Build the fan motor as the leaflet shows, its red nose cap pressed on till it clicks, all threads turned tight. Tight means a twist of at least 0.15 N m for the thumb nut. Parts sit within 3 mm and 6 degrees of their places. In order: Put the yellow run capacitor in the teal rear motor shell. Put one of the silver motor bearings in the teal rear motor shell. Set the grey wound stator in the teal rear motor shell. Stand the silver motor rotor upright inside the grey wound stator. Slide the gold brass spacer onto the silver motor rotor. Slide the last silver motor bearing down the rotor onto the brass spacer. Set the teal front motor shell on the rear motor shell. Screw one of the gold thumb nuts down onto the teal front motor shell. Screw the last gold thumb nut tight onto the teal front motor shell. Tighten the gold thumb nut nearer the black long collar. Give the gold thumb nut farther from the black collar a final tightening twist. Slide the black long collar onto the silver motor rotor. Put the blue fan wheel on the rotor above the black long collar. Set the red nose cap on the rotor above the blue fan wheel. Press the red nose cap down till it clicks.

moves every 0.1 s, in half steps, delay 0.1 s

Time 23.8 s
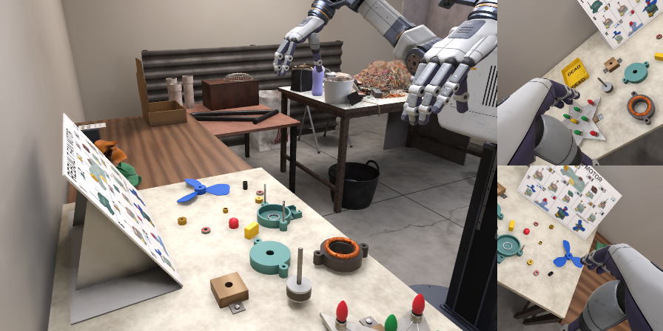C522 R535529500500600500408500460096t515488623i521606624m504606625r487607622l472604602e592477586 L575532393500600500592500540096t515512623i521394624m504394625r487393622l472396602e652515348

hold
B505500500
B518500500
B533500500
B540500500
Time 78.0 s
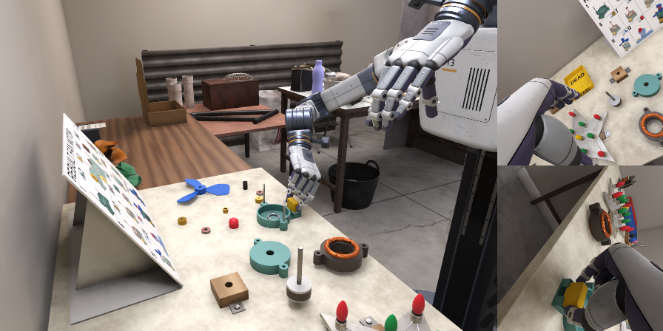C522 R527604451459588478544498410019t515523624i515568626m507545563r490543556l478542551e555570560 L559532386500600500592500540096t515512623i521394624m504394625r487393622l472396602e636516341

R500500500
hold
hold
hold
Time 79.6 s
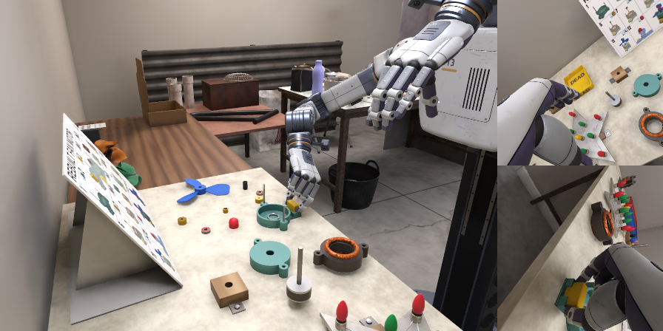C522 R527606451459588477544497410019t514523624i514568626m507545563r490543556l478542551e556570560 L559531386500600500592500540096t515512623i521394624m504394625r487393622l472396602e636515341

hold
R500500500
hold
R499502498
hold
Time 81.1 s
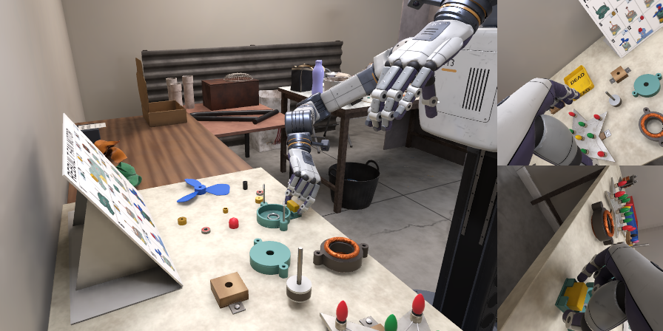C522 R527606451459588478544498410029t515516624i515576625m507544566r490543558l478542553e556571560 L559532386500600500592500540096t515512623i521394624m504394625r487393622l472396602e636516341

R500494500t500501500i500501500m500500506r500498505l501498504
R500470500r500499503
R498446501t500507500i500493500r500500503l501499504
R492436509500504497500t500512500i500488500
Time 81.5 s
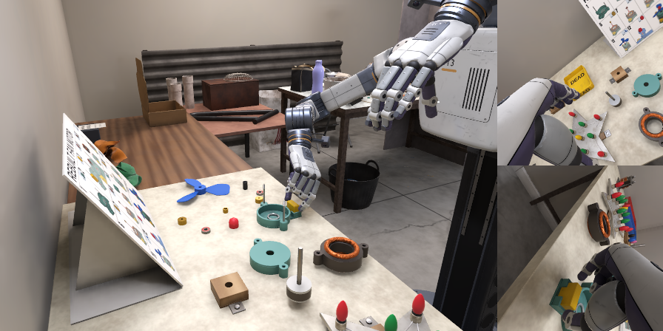C522 R527602451459588478544497410028t515517624i515577625m507543574r490540564l479539558e555570560 L559532386500600500592500540096t515512623i521394624m504394625r487393622l472396602e636515341

R486438517500508494500t500511500i500488500
R483458520500516484500t500510500i500494500
R480478520500524476500t500502500i500494500
R477490522501526473500t500502500i500496500
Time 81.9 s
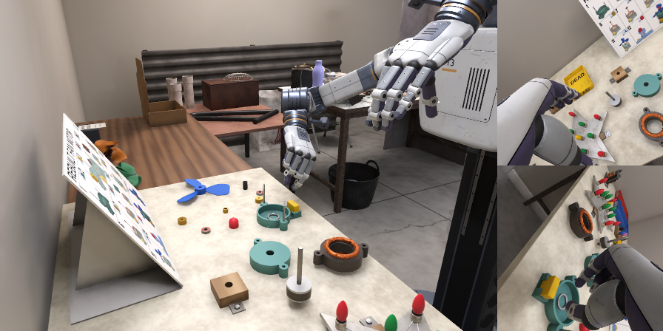C522 R524591454465592481535494407009t515530624i515565626m507543574r490540566l479539560e553565561 L559532386500600500592500540096t515512623i521394624m504394625r487393622l472396602e636515341

R474494525501526473500i500496499
R472498529501528473500t501505499i501494498m500500498r500501498l500500498
R472500532501528473500t500501500i500498500m499500500r500501500l500500499
R472500532501528473500t500503499i500496499m499500499r500501499l500500498
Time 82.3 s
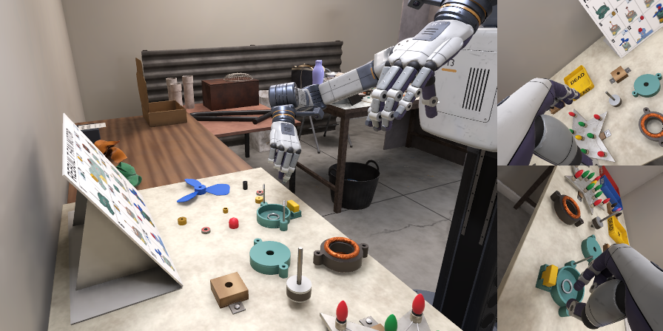C522 R519590460480597487514489402003t515533624i516558624m507543573r490540565l479539559e553563563 L559532386500600500592500540096t515512623i521394624m504394625r487393622l472396602e636516341

R471500530499528474500t500503499i500497499m500500497r500500497l500500498
R471500530499528474500t500500501i500503501m500500501r500500501l500500501
R472502532501526473500
R472500532501528473500
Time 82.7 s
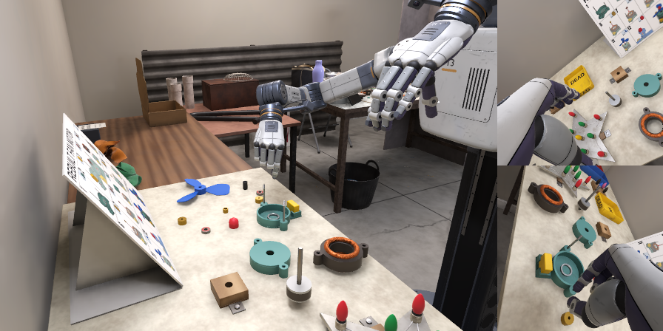C522 R514590467497599489491488401002t515534624i516558625m506543572r490540564l479539558e554562566 L559532386500600500592500540096t515512623i521394624m504394625r487393622l472396602e636516341

R472502529501528473500t500499500
R474506528501526473500
R475508527502526475500
R477510525502528475500
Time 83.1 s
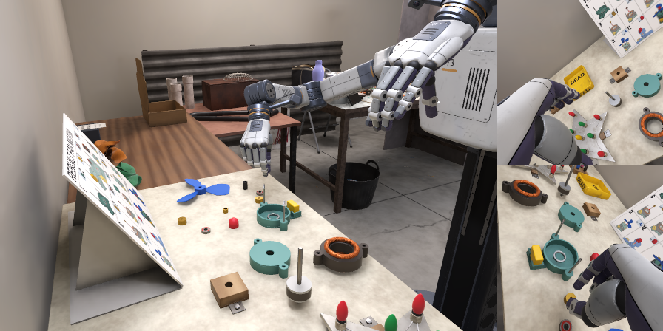C522 R509591473515598488470493405005t515532624i516561626m506543574r490541566l479539559e554561567 L559532386500600500592500540096t515512623i521394624m504394625r487393622l472396602e636516341

R478516524500526476500
R481528524499520480500
R483542523500514487500
R487554516
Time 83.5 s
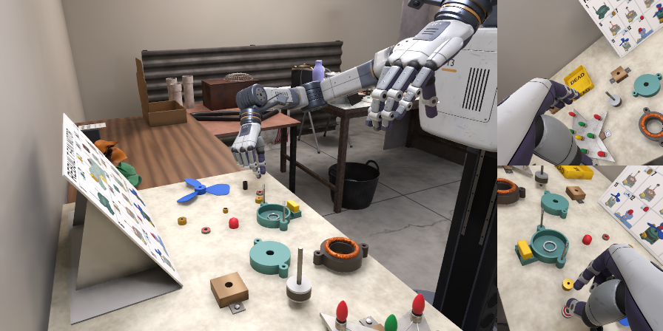C522 R505595479529594484453499412005t515532624i516561626m506543574r490541566l479539559e555561568 L559532386500600500592500540096t515512623i521394624m504394625r487393622l472396602e636516341

R492554507502502499500
R497534503
hold
hold
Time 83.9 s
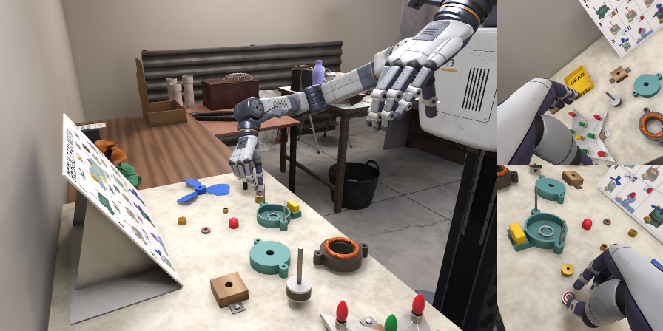C522 R504604480530594484452500412005t515532624i516561626m506543574r490541566l479539559e557564568 L559532386500600500592500540096t515512623i521394624m504394625r487393622l472396602e636516341

hold
R502502499
R505506496
R507508496
R506510498
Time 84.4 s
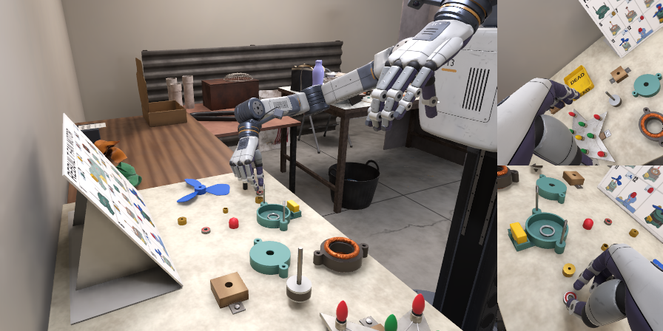C522 R504605480530594484452500412005t515532624i516561626m506543574r490541566l479539559e557565568 L559532386500600500592500540096t515512623i521394624m504394625r487393622l472396602e636516341

R504510499
R503510497
R502512499
R500510500
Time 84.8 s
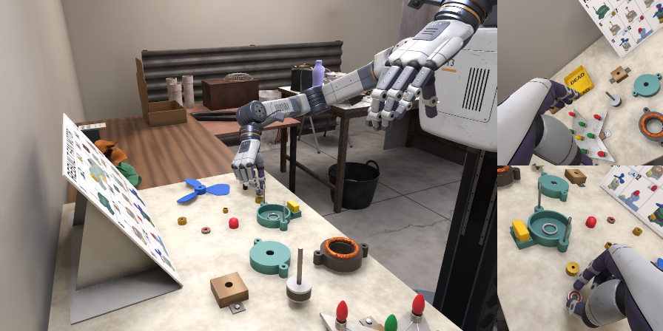C522 R505607479530594484452500412005t515532624i516561626m506543574r490541566l479539559e557565568 L559532386500600500592500540096t515512623i521394624m504394625r487393622l472396602e636515341

hold
R500500500i499501500
hold
hold
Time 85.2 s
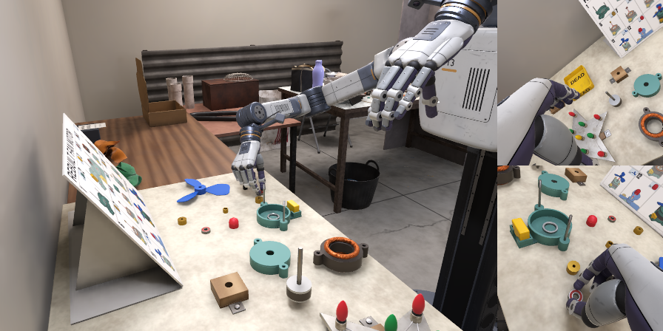C522 R505608479530594484452500412005t515532624i516561626m506543574r490541566l479539559e558566568 L559532386500600500592500540096t515512623i521394624m504394625r487393622l472396602e636515341

hold
Rt499500500i500500499
hold
hold
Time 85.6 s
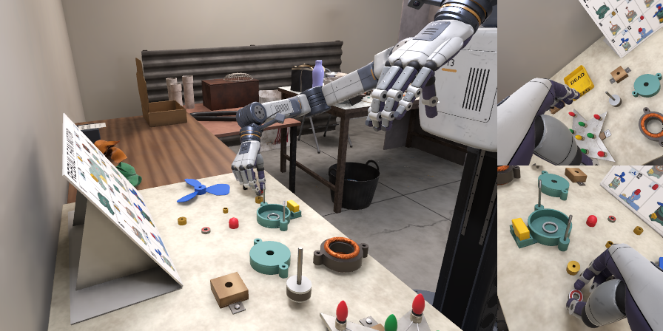C522 R505608479530594484452500412005t515532624i515561625m506543574r490541566l479539559e557566568 L559532386500600500592500540096t515512623i521394624m504394625r487393622l472396602e636516341

Ri500497500
Ri500498501
Ri500497501
Ri500496500
Ri501494500
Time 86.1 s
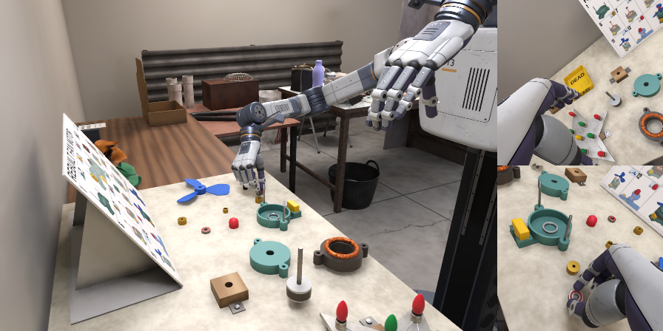C522 R505608479530594484452500412004t515532624i516559626m506543574r490541566l479539559e557566568 L559532386500600500592500540096t515512623i521394624m504394625r487393622l472396602e636515341

Ri501493500
Rt500501500
Rt501507499i501494498m500500499r500500499
Rt501509498i501494497m500500497r500500497l501500497
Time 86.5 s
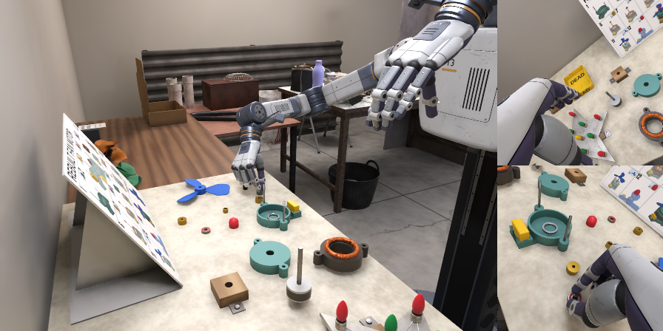C522 R505608479530594484452500412001t515532624i517553626m506543574r490541566l479539559e557566568 L559532386500600500592500540096t515512623i521394624m504394625r487393622l472396602e636515341

Ri501495498
Rm500500497r500500497
Rm500500497r500500497l500500498
Rm500500497
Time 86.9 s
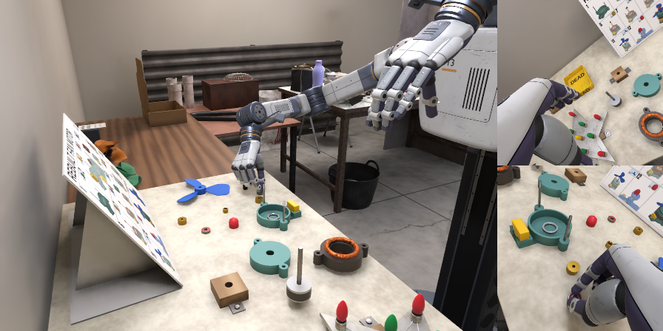C522 R505608479530594484452500412000t515534624i517553626m506543571r490541563l479539557e557566568 L559532386500600500592500540096t515512623i521394624m504394625r487393622l472396602e636516341

hold
Rm500501498r499501498l500501499 Lr500503501
Li501500500m501500500r500525500l501510505
Li502500500m502500500r501555484l504540505
